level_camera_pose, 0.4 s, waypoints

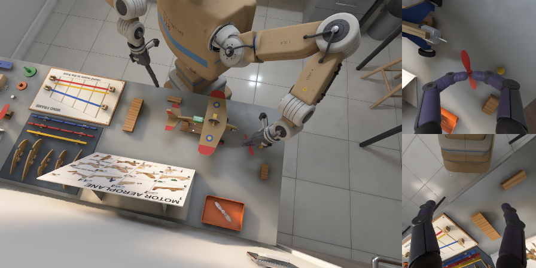R -228 778 568, 0 100 0, 60 0 -80, 126, tips 0 -74 146, 0 74 147. L 192 831 263, -31 95 6, 94 29 17, 5, tips 0 13 131, 0 -9 131. Base. Camera 880, 0 94 35, 100 0 0
R443694392500600500560500420126t500500500i500500500 L548708316469595506594529517005t500500500i500500500 B500500500

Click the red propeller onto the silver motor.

R443695392 L551704318436576513569548554000t500497498i500505497
